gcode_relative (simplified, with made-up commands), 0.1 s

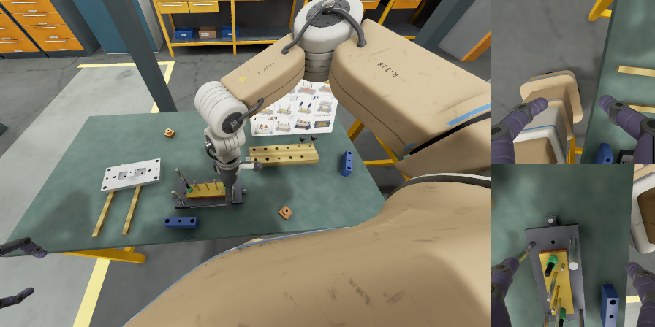R 319 -88 138, 0 0 -100, -88 47 0, 123, tips 0 -71 146, 0 69 147. L 289 418 171, 0 0 -100, 98 -18 0, 58, tips 0 38 145, 0 -37 146. Base. Head -24 56. Camera 81 -27 631, 51 -23 -83, -41 -91 0

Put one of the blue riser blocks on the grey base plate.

T1 G91 G1 X-1.1 Y-7.6 Z4.7 A0.4 B-0.2 C-0.5 S122.9
T2 G91 G1 X-0.1 Y0.3 Z-0.1
